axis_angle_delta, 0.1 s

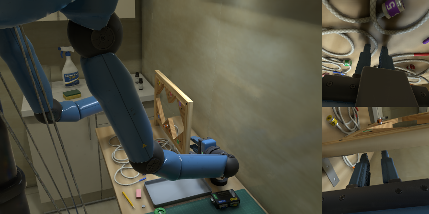R 549 -182 96, 42 89 -17, 9 14 99, 25. L 466 70 17, -5 -40 -91, 99 -12 0, 20. Base. Camera -307 -719 731, 69 58 -43, 65 -76 2

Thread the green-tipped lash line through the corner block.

right position: 0.0 0.0 0.0
left position: 0.0 0.0 -0.1; gripper: 0.0
base: 0.0 0.0 0.0
